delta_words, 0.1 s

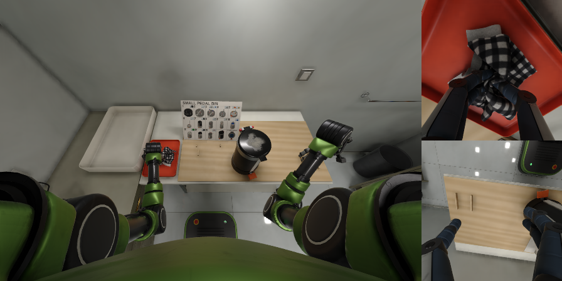R 499 607 300, 7 100 6, -98 8 -20, 109, tips 0 -64 146, 12 62 147, -12 63 147. L -346 885 415, 0 100 0, -57 0 82, 0, tips 0 7 146, 12 -7 147, -12 -7 147. Base. Head 0 58. Camera 1762, 0 85 53, 100 0 0

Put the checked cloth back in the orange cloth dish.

R right 0 open 1t500500500i500500500m500500500 L up 35t500468479i500527485m500527485 B500500500
